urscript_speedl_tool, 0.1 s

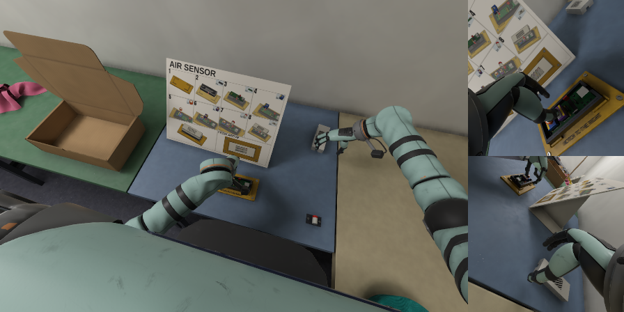R 330 606 386, 0 100 0, -92 0 39, 59, tips 13 4 105, 20 76 106, 5 76 105. L -5 635 306, 0 100 0, -29 0 -96, 17, tips 12 -19 104, 13 -59 105, 5 -37 62. Base. Head 16 59. Camera 683, 0 86 51, 100 0 0

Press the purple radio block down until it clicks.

speedl(in_tool([0.000, 0.000, 0.000, 0.00, 0.00, 0.00]), a=5) # right
rq_move(67) # right
set_thumb([0.000, 0.000, 0.000]) # right
set_index([0.000, 0.000, 0.000]) # right
set_middle([0.000, 0.000, 0.000]) # right
speedl(in_tool([0.000, 0.000, 0.000, 0.00, 0.00, 0.00]), a=5) # left
rq_move(207) # left
set_thumb([0.000, 0.000, 0.000]) # left
set_index([0.000, 0.000, 0.000]) # left
set_middle([0.000, 0.000, 0.000]) # left
set_base([0.000, 0.000, 0.00])
set_head([0.00, 0.00])
